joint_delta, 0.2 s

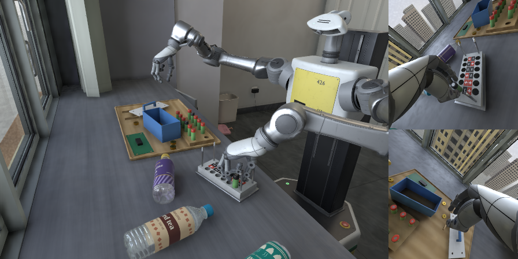R joints 57 82 -27 113 77 -86 42, 628 -416 205, 0 0 -100, 100 0 0, 22, tips 15 31 134, 26 69 135, 7 69 135, -11 43 72. L joints 67 68 -55 111 84 -58 17, 666 206 67, -2 -6 -100, -73 68 -3, 23, tips 15 -31 134, 26 -70 135, 7 -70 135, -11 -45 68. Torso joints 484. Base. Camera 1076 702 521, -43 -79 -43, -88 48 0

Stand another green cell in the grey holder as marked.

R500500500500500500500501t500500500i500500500m500500500r500500500 L506501503499507494500501t500501500i500500500r500501503 B500500500
